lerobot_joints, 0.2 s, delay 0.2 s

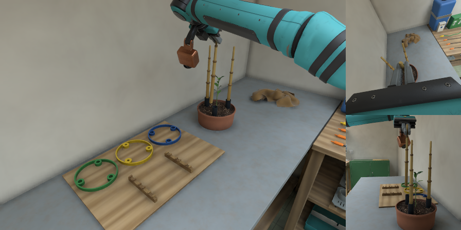R joints 31 12 69 -52 88 -102, 603 -532 415, -30 -73 -61, -92 38 0, 7. Base. Camera 433 347 590, 33 -80 -50, -93 -37 -3
{"j1.pos": 31.1, "j2.pos": 12.5, "j3.pos": 69.1, "j4.pos": -51.7, "j5.pos": 88.2, "j6.pos": -101.9, "grip.pos": 6, "forward.pos": 0.0, "left.pos": 0.0, "turn_left.pos": 0.0}

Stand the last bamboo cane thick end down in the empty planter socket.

{"j1.pos": 32.7, "j2.pos": 12.3, "j3.pos": 72.0, "j4.pos": -54.0, "j5.pos": 84.3, "j6.pos": -100.7, "grip.pos": 0, "forward.pos": 0.0, "left.pos": 0.0, "turn_left.pos": 0.0}
